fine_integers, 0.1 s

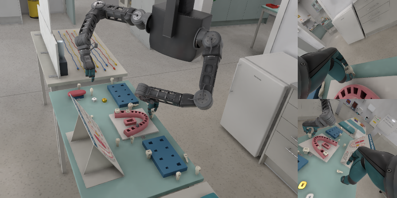R 414 -318 240, 0 1 -100, 48 88 1, 29, tips 15 17 124, 15 77 125, 6 44 74, -10 40 66. L 227 30 51, 1 0 -100, 99 -11 1, 12, tips 15 -28 124, 15 -66 125, 7 -43 67, -10 -41 58. Base. Camera 1443 750 1082, -71 -44 -55, -58 81 9
41395,-31810,24030,-7840,-30420,-87,2861,1519,1651,12429,1531,7673,12529,611,4351,7433,-983,4013,6595,22731,2984,5082,23382,20913,56,1223,1523,-2756,12417,1533,-6623,12518,659,-4333,6651,-983,-4088,5828,0,0,0

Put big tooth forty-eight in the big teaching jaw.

41409,-31803,24033,-7840,-30421,-88,2856,1518,1696,12437,1532,7679,12526,608,4357,7464,-982,4010,6530,22746,2885,8082,23383,20912,48,0,1616,-3924,12136,1721,-5477,12237,659,-4333,6351,-982,-4160,5695,-2,-2,0
